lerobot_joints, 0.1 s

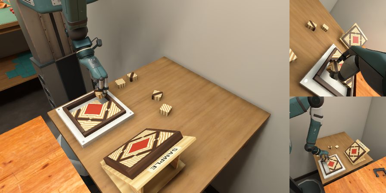R joints 13 64 141 -61 -9, 373 -63 72, -2 -9 -100, 99 -11 -1, 20, tips 15 22 124, 15 71 125, 7 44 65. Torso joints 899. Base. Camera 913 -381 575, -51 54 -67, 73 68 0
{"j1.pos": 13.2, "j2.pos": 63.5, "j3.pos": 140.8, "j4.pos": -61.2, "j5.pos": -8.7, "grip.pos": 21, "thumb_x.pos": 14.9, "thumb_y.pos": 22.4, "thumb_z.pos": 124.3, "index_x.pos": 15.4, "index_y.pos": 71.3, "index_z.pos": 125.2, "middle_x.pos": 6.5, "middle_y.pos": 43.6, "middle_z.pos": 65.2, "t1.pos": 899.0, "forward.pos": 0.0, "left.pos": 0.0, "turn_left.pos": 0.0}

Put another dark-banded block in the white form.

{"j1.pos": 13.0, "j2.pos": 64.5, "j3.pos": 139.9, "j4.pos": -60.8, "j5.pos": -8.4, "grip.pos": 6, "thumb_x.pos": 15.2, "thumb_y.pos": 28.7, "thumb_z.pos": 123.4, "index_x.pos": 15.4, "index_y.pos": 65.1, "index_z.pos": 124.3, "middle_x.pos": 6.5, "middle_y.pos": 43.6, "middle_z.pos": 65.1, "t1.pos": 898.9, "forward.pos": 0.0, "left.pos": 0.0, "turn_left.pos": 0.0}
